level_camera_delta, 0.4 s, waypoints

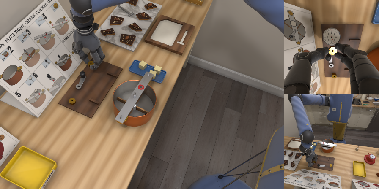R -174 825 692, -1 100 0, 89 1 -45, 15, tips 0 -19 176, 15 18 178, -15 20 178. Camera 901, 6 84 54, 100 -7 0

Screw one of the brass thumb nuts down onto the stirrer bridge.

R543450477509453515485t500511496i500491497m500490497
